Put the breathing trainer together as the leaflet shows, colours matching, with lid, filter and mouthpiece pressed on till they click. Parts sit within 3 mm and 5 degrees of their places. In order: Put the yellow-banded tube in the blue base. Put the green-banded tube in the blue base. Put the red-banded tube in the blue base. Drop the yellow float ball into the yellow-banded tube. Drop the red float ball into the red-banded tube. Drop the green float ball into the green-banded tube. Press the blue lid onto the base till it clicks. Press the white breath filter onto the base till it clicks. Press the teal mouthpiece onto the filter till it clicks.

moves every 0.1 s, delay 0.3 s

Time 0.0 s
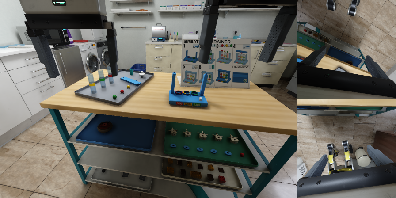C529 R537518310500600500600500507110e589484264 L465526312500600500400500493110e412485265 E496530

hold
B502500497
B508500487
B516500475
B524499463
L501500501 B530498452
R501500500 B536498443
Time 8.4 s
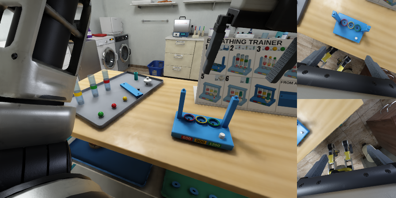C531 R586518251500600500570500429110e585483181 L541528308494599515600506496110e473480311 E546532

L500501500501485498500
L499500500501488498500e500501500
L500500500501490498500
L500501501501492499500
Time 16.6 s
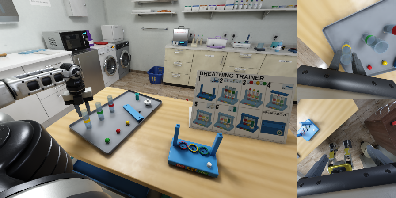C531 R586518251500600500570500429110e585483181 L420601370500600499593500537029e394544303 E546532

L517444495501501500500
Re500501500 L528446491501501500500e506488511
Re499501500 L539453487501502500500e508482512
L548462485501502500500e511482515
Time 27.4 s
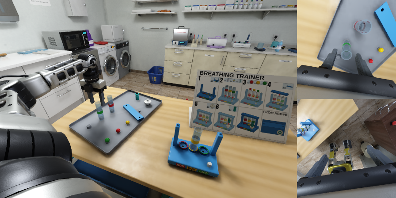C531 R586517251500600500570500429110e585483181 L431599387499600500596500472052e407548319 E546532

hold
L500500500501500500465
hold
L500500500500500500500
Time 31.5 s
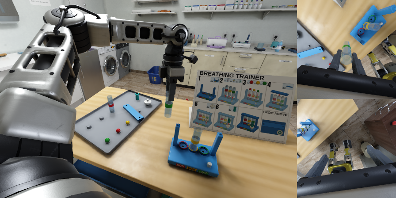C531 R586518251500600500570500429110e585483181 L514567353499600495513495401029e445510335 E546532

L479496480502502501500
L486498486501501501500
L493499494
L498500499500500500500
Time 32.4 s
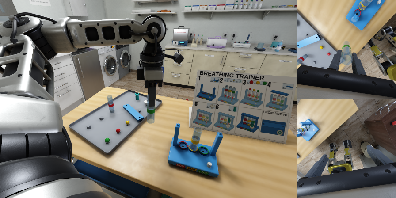C531 R586518251500600500570500429110e585483181 L500564341500600500507500400029e429514331 E546532

L496499502500499500500
L494498503500498500500
L493498505500498500500
L492498506500497500500e494499496
L490498506500497500500e492497494
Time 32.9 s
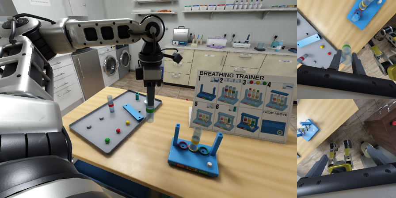C531 R586518251500600500570500429110e585483181 L498564342500600500509500400029e427515331 E546532

L488497506500497500500e491499494
L486497507500496501500e490501495
L485498507500495501500e490500494
L485499507500495500500e490502494
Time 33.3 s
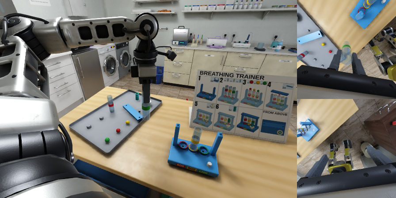C531 R586517251500600500570500429110e585483181 L493562345500600500514500401029e424515328 E546532

L484499507500496500500e488503493
L483499506500496500500e489503493
L483500506500495500500e488505493
L483502505501495501500e489504493
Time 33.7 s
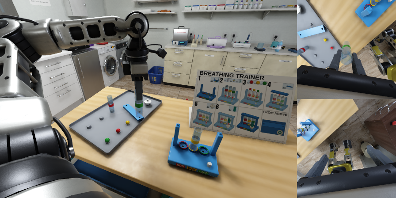C531 R586518251500600500570500429110e585483181 L487562348500600500520500402029e419516326 E546532

L483503505501496501500e490504493
L484504504500496500500e489506493
L485507503500496500500e489513495
L487509502e492527501
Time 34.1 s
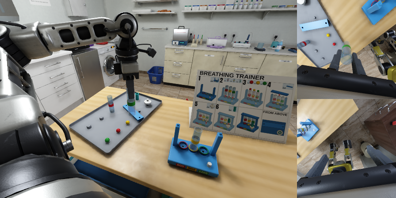C531 R586518251500600500570500429110e585483181 L478563350500600500528500404029e413519323 E546532

L491509501e497540507
L495507500e502539509
L498504500e504526506
L500502499e503513503
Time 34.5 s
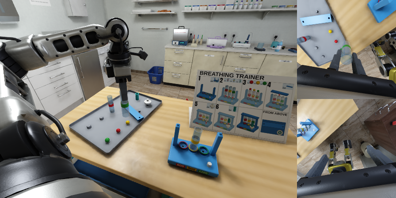C531 R586518251500600500570500429110e585483181 L474566351500600500531500405029e410531323 E546532

L500503499e501502501
L501505499500501500500e499497500
L502505499499502500500
L503504500500502500500
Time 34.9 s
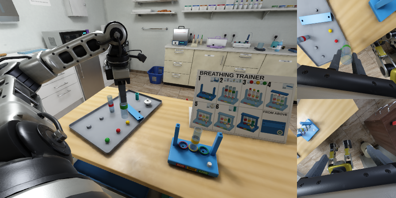C531 R586517251500600500570500429110e585483181 L474568351500600500530501405029e411537325 E546532

L504505500500503500500e501504501
Re501498499 L506504499500504500500e505508504
L508504498500504500500e505507505
Re500501500 L509503498500504500500e506503505
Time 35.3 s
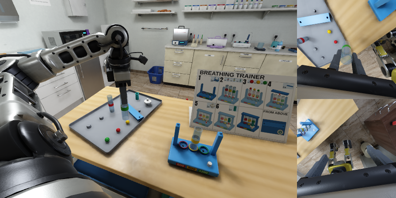C531 R586517251500600500570500429110e585483181 L475570351500600500527500404029e411538325 E546532

L510502498500505500500e507503505
Re500501500 L510501499500506500500e507501506
L508500499500505500500e506500505
L508499499500504499500e505499504
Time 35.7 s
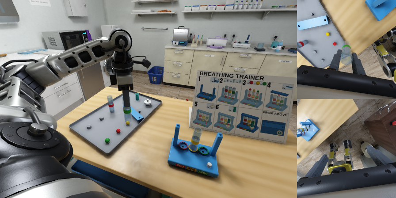C531 R586518251500600500570500429110e586483181 L478572350500600500522500402029e414540327 E546532

Re501499500 L507499499500504500500e505497504
L506499500500503500500e505497503
Re500501500 L506498500500503500500e504498503
L505498500500503500500e505498503
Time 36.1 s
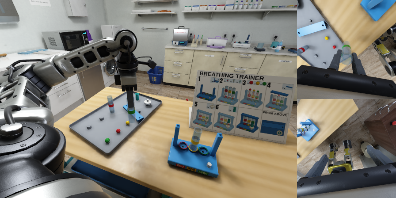C531 R586518251500600500570500429110e586483181 L481572349500600500515500401029e416540329 E546532

Re500501500 L504497500500503500500e503497502
L503498500
L503497500500502500500
L502498500
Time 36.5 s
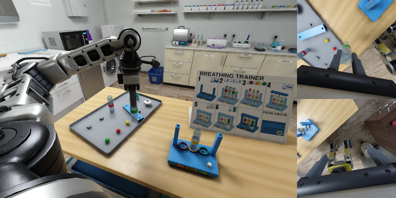C531 R586518251500600500570500429110e586483181 L484571349500600500510500400029e418539330 E546532

L502499500500501500500
L501499501
hold
hold
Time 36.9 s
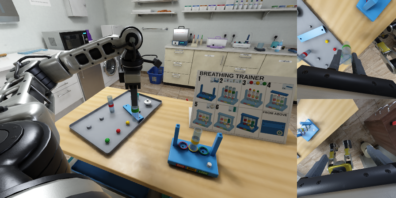C531 R586518251500600500570500429110e586483181 L485570349500600500508500400029e419538331 E546532

hold
L501500500500501500500 B500500501
R500500501 L502500500 B500500503
R499500502500499500500 L503500500 B500500506
R499500504 L504500500 B500500509
R498500505500499500500 L506500500500501500500 B500500513
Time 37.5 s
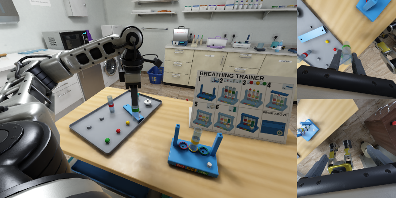C531 R586518251500600500570500429110e586483182 L485570350500600500507500400029e420538331 E546532

R498500504500499500500 L508500500500502500500 B500500515
R499500504500499500500 L510500500500503500500 B500500517
R499500503500499500500 L512500500500503500500 B500500519
R499500503500499500500 L514500500500503500500 B500500521
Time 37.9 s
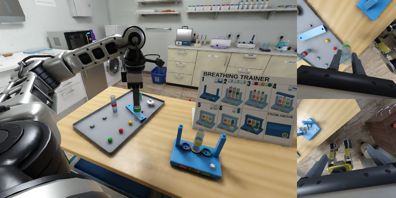C531 R586518253500600500571500430110e586483183 L488570350500600500505500400029e422538332 E546532

R499500503500499500500 L516500500500503499500 B500500521
R499500502500499500500 L518500499500504499500 B500500521
L519500499500504500500 B500500522
L518500499500504500500 B500500522
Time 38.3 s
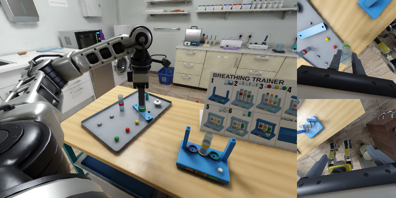C531 R585518254500600500572500431110e586483185 L493570350500600500501500400029e426539335 E546532

L518500499500504500500 B500500520
R500500499 L518500498500504500500 B500500518
R501500498 L517499498500504500500 B500500517
R501500497500501500500 L516499498500504500500 B500500515
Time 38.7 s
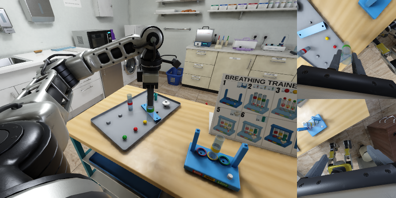C531 R585518254500600500573500431110e586483185 L502570349500600500494500400029e435539339 E546532

R501500497 L514500498500503500500 B500500512
R502500496500501500500 L512500498501503500500 B500500508
R502500496500501500500 L511500498 B500500505
R501500496500502500500 L509500498500502500500
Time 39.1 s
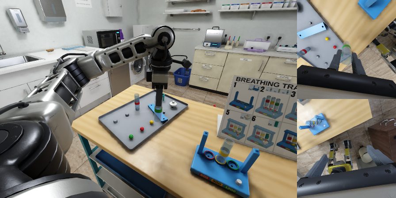C531 R585518253500600500572500431110e586483184 L509570348500600500489500401029e442539340 E546532

R501500496 L506500499
R501500496 L504500500
hold
hold
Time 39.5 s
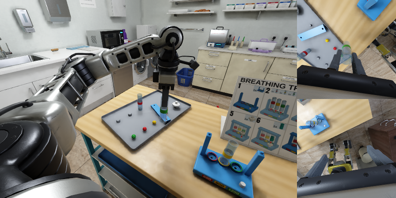C531 R586518252500600500571500429110e586483182 L513570348500600500485500401029e446539341 E546532

L500500499500501500500
hold
hold
hold
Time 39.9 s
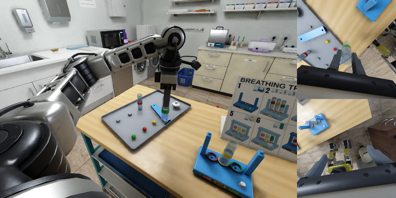C531 R586518251500600500571500429110e586484182 L514570348500600500485500401029e446539342 E546532

R500501500
R500504500e500504500 L500499500e501503500
R500508500e500509500 Le502505500
R500511500e500512500 Le503507500
R500513500e500514500 Le504509501
R500516500e500516500 Le505510501
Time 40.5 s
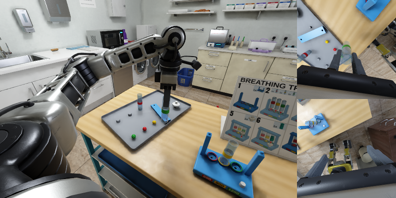C531 R586518251500600500571500429110e586484182 L514568347500600500484500401029e447539342 E546532

R500518500e500518500 Le505511500
R500519500e500519500 Le504508500
R500519500e500519500 Le502504499
R500519500e500519500 Le501501498
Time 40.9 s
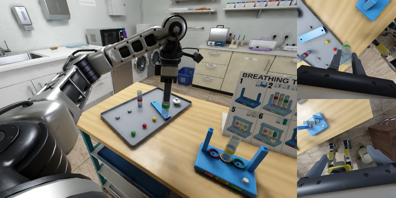C531 R586518251500600500571500429110e586484182 L514561347500600500484500401029e448536342 E546532

R500519500e500519500 Le501501498
R500518500e499519500 Le501502497
R500516500e499517500 Le501501497
R500513500e500514500 L500500500e501501497
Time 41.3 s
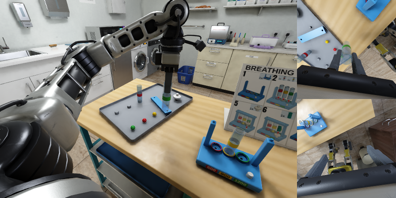C531 R586518251500600500571500429110e587485182 L514553347500600500485500401029e449529341 E546532

R500510500e500510500 Le500501498
R500508500e500507500 L500501500
Re500504500
hold
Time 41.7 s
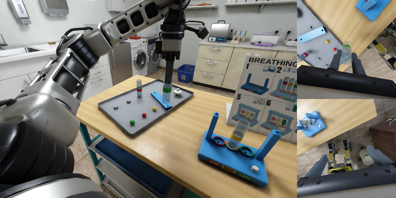C531 R586518251500600500571500429110e586483182 L514546347500600500484500401029e450522340 E546532

hold
hold
hold
L503491495e502488497
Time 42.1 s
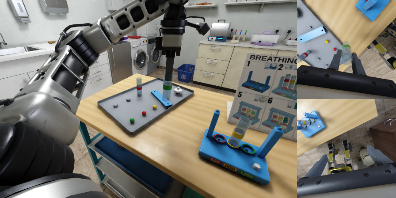C531 R586518251500600500571500429110e586483182 L514545347500600500484500401029e450522340 E546532

L509483489e507480495
L526487484e520476494
L544498484e532472492
R501501500 L553507490e541474490
L556513497499501500500e547487491
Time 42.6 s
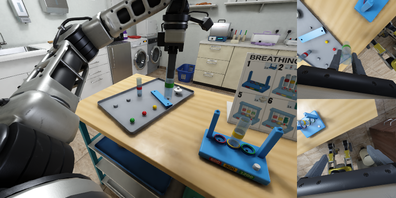C531 R586518251500600500571500429110e586483182 L519540343500600500484500401029e454514338 E546532

L557516502498502500500e554499492
L557518504497502501500e558506489
R500500500 L553517502496503501500
L550515500496503501500
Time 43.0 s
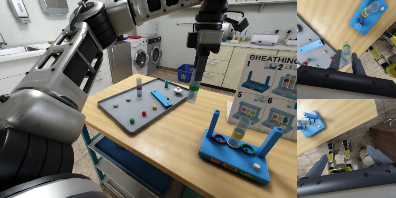C531 R586518251500600500571500429110e586483182 L540544341498600499484498401029e475508334 E546532

L541512497497503501500
L529510493498503501500
L521508492498502500500
L520508492498501501500
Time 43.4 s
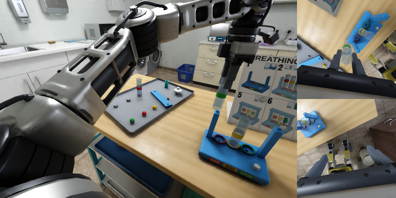C531 R586518251500600500571500429110e586484182 L565551341495600492480491402029e500513325 E546532

L521507492498501501500
L520510482497502501500
L517513465496503502500
L510513457497503502500
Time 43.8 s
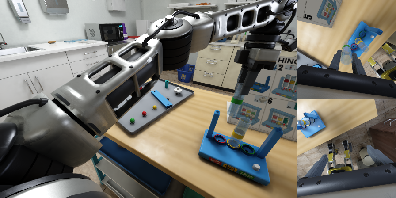C531 R586518251500600500571500429110e586484182 L575554337494599489477488403029e514517315 E546532

L500510459498502501500
L495510472497501500500
L496513488
L499512497
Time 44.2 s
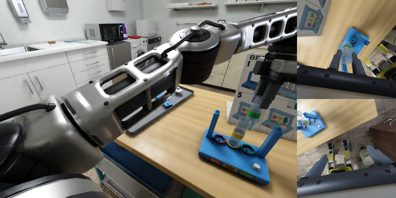C531 R586518251500600500571500429110e586484182 L579559323491599486474484405029e514518315 E546532

L500506500
hold
hold
L498507500500500501500
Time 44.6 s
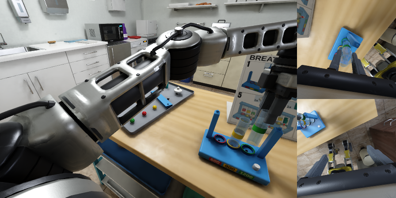C531 R586518251500600500571500429110e586484182 L578564317491598483473482405029e512520318 E546532

L498513500
L499513500
L500509500
L500506501
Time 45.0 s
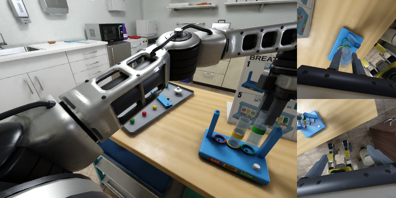C531 R586518251500600500571500429110e586484182 L578566317490598483474481405029e512521319 E546532

L500504501
L501503501
L501503501
L500504500502500500500
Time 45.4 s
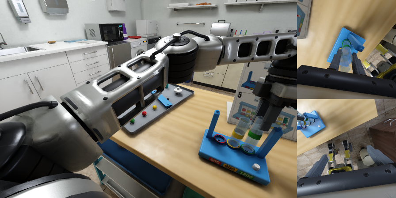C531 R586518251500600500571500429110e586484182 L578570318490598483474481405029e512523320 E546532

L499505499503500499500
L498506497506500497500
L496506495508500495500
L495503494509500494500
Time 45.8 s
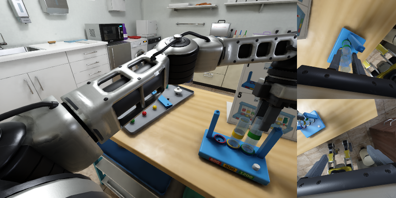C531 R586518251500600500571500429110e587484182 L578570317491598485474483405029e511522320 E546532

L495501494509500494500
L497500496506500497500
L499500499
hold
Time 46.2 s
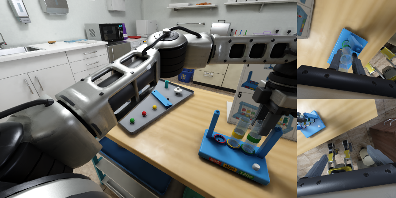C531 R586518251500600500571500429110e586484182 L576572315500600498473498404029e505519325 E546532

hold
L499500500500501501510
hold
L500500500500500500500
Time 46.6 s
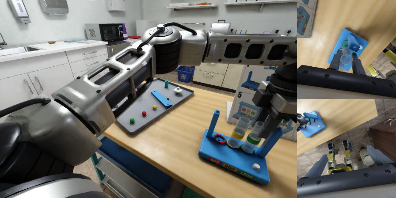C531 R586518251500600500571500429110e586484182 L576572314500600500473500404029e504519325 E546532

hold
L500498500
L499487500e500489496
L495476502500499500500e495484497
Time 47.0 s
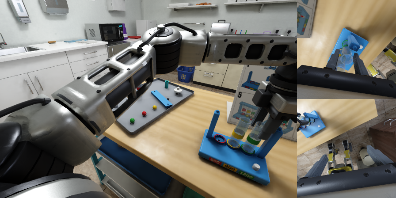C531 R586518251500600500571500429110e586484182 L576572314500600500472500404039e504519325 E546532

L478474510500497499500e476486511
L459478521500495498513
L450484528499494496500
L448489530499493496500
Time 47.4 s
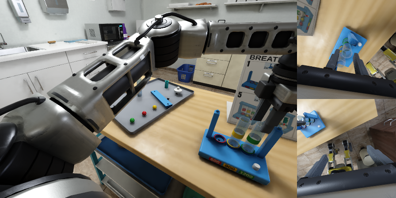C531 R586518251500600500571500429110e586484182 L571564316501600500474500403039e499514326 E546532

L448493534499492496500
L449496537499491496500
L450498539499491496500
L452497540500491496500e446510503
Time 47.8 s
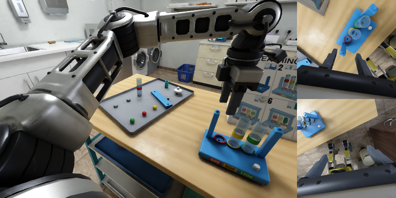C531 R586518251500600500571500429110e586484182 L549558330507600499485500401052e474513337 E546532

L454498542500490495500e450510499
L456499544500490495500
L458500546500490495500
L460499547501490495500
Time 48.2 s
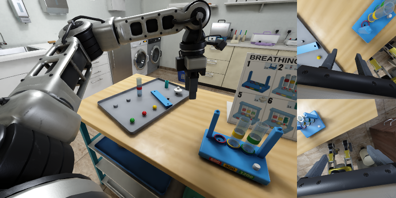C531 R586518251500600500571500429110e586484182 L527556347515599500500500400052e449518339 E546532

L461500549501490495500
L462501550501490495500
L465502552501491496500
L467502553501491496500
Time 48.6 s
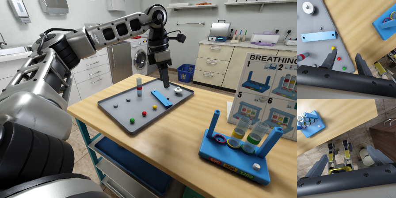C531 R586518251500600500571500429110e586484182 L507556371524597504517500401052e434525337 E546532

L469504553502492496500e502499501
L471505552502493497500
L477506546502495498500
L483508537501496498500
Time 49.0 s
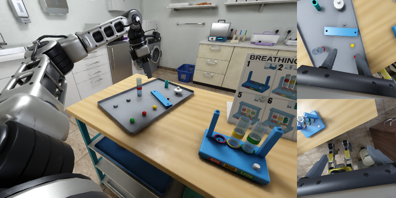C531 R586518251500600500571500429110e586484182 L494558392529595508528500404052e432527336 E546532

L490509526501497498500
L495509516
L499506508501499500500
hold
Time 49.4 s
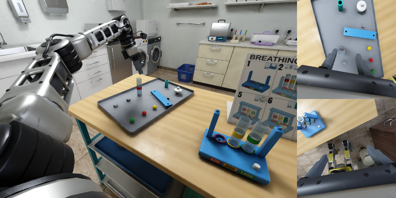C531 R586518251500600500571500429110e586483182 L485562409532594511534499406052e439526338 E546532

hold
hold
L501510499
L502520499
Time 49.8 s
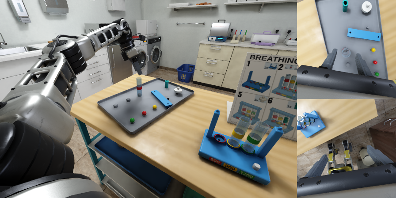C531 R586518251500600500571500429110e586483182 L484562410532594512535500406052e440527339 E546532

L501526500
L501526499
L500520499
L500513500
